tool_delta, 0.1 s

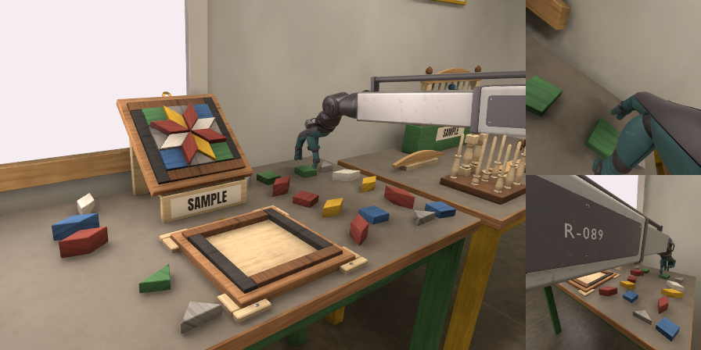R 160 390 1238, 0 100 0, -48 0 88, 78, tips 15 1 122, 24 93 122, 7 94 123, -8 31 79, -18 32 70. Base. Camera 1281, 2 34 94, 100 -5 0

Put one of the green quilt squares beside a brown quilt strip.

R495506502499500500500t500500500i500500500m500500500r500500500l500500500 B500500500
